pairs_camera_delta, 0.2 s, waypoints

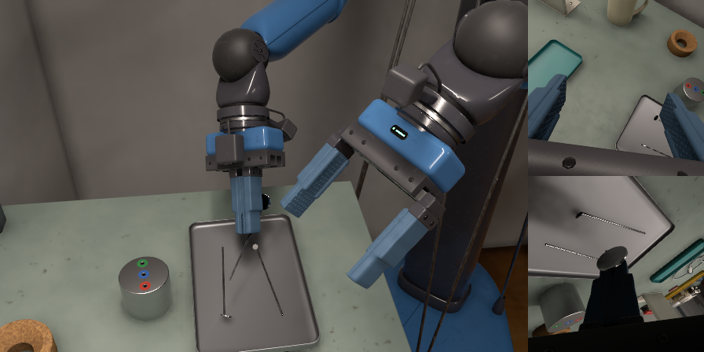R -21 63 767, 5 100 -7, 86 -8 -51, 1. L 59 53 530, -65 75 9, -52 -54 66, 94. Camera 1453, 0 -78 -63

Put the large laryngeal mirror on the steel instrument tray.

R: position x=-2 y=+4 z=+5 rotation rx=+0.0 ry=-8.9 rz=-0.1 grip=-1 | L: position x=+0 y=+0 z=+0
